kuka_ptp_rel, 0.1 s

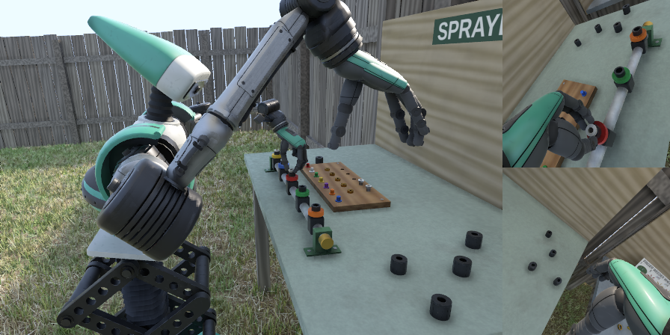R joints 133 80 -74 102 -89 100 -159, 452 -398 356, 1 0 -100, 100 0 1, 96, tips 15 -12 123, 21 106 124, 4 106 125, -13 107 122, -28 104 102. L joints 97 77 -77 125 90 -63 13, 462 199 119, -6 -2 -100, -80 60 4, 18, tips 15 -28 125, 24 -62 126, 6 -59 125, -10 -41 59, -22 -40 54. Torso joints 179. Base. Camera 217 -891 485, 9 95 -31, 99 -11 -5

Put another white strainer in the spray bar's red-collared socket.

L: GRIP(25.7)
L: SET_thumb({thumb_x 0.0, thumb_y 3.7, thumb_z 0.0})
L: SET_index({index_x 0.0, index_y -3.4, index_z 0.0})
L: SET_middle({middle_x 0.0, middle_y -5.3, middle_z 0.2})
